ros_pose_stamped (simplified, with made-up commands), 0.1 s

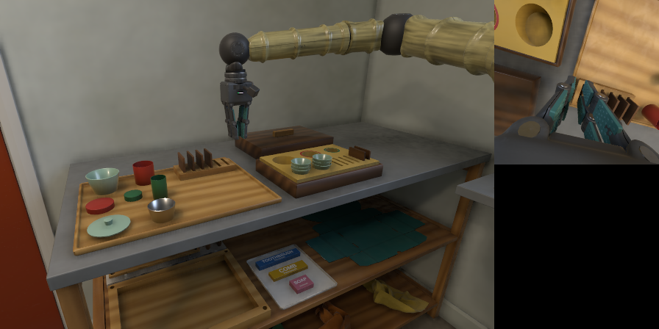R 748 -401 132, -1 0 -100, 64 77 -1, 16. Camera 380 364 349, 38 -86 -36, -92 -40 -1
pose: {position: {x: 0.7478, y: -0.4006, z: 0.1322}, orientation: {x: -0.338, y: -0.941, z: 0.003, w: 0.005}}
gripper: {position: 0.0160}

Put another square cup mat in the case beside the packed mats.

pose: {position: {x: 0.7973, y: -0.3815, z: 0.1227}, orientation: {x: -0.338, y: -0.941, z: 0.001, w: 0.000}}
